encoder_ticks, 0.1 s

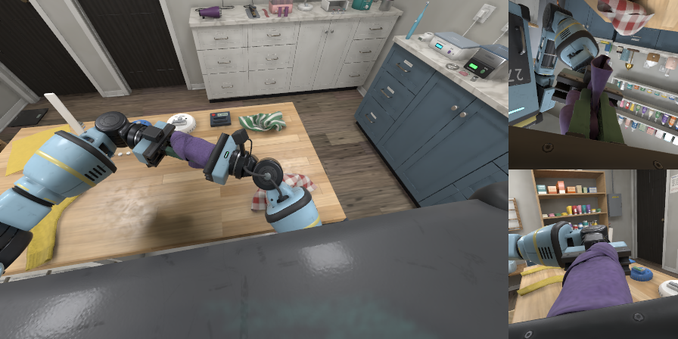R joints 28 -4 -28 112 -119 41 -54, 456 101 1061, 44 89 13, 88 -45 12, 9. L joints 73 37 -61 79 144 -81 -88, 456 92 1030, -44 -89 -15, 90 -44 1, 8. Torso joints 472. Base. Head -10 55. Camera 140 -12 1381, 57 -10 -82, -17 -99 0
2370,2007,1731,3322,697,2515,1436,9,2883,2469,1359,2952,3683,1121,1048,8,472,0,0,2048,1936,2673

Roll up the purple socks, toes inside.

2370,2007,1732,3322,695,2516,1437,10,2883,2471,1360,2949,3685,1118,1048,6,472,0,0,2048,1936,2673
